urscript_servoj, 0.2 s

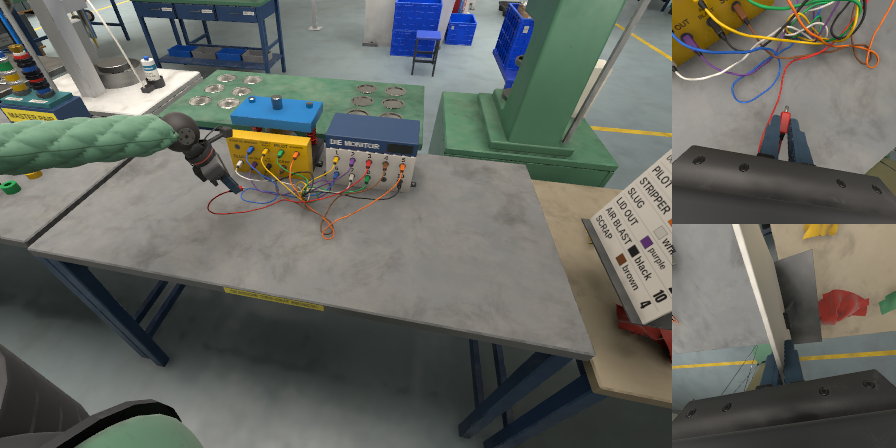R joints 107 66 -98 94 -72 92 22, 775 -477 380, -3 20 -98, 13 -97 -20, 4. L joints 86 82 -102 108 92 -52 -17, 703 529 119, 30 -27 -91, -66 -75 1, 12. Torso joints 767. Base. Head 19 45. Camera 140 27 669, 67 24 -71, 33 -94 0
servoj([1.8600, 1.1497, -1.7043, 1.6433, -1.2555, 1.6121, 0.3759]) # right
rq_move(246) # right
servoj([1.5030, 1.4248, -1.7718, 1.8849, 1.6049, -0.9104, -0.3013]) # left
rq_move(227) # left
set_torso([0.767])
set_base([0.000, 0.000, 0.0000])
set_head([0.3399, 0.7769])

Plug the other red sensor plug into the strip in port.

servoj([1.8612, 1.1500, -1.7019, 1.6409, -1.2496, 1.6140, 0.3746]) # right
rq_move(255) # right
servoj([1.5076, 1.3873, -1.7461, 1.8028, 1.5184, -0.9076, -0.0570]) # left
rq_move(255) # left
set_base([0.000, 0.000, 0.0003])
